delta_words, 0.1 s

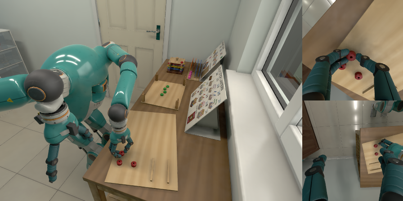R -225 415 308, 0 100 0, 32 0 95, 126, tips 0 -75 146, 12 74 147, -12 74 147. L -119 637 490, 0 100 0, 86 0 51, 15, tips 0 15 145, 12 -16 146, -12 -17 146. Base. Camera 666, 2 57 82, 100 -3 0

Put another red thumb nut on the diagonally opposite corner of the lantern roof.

R right 0 L right 4 up 23 away 14 ccw 2 close 14t500495498i500504499m500506498 B500500500
